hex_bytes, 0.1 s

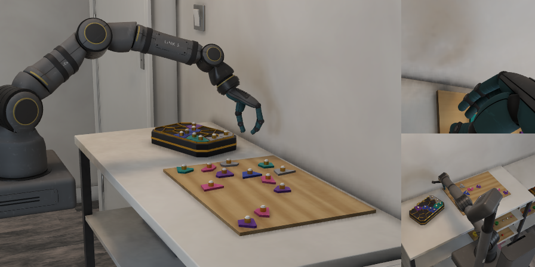R 125 426 1748, 0 100 0, 94 0 -34, 17, tips 13 24 105, 18 54 105, 4 54 106. Base. Camera 513, 0 24 97, 100 1 0

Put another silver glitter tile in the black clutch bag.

72B8D680F800800800C91800800800800800800800800800800800800
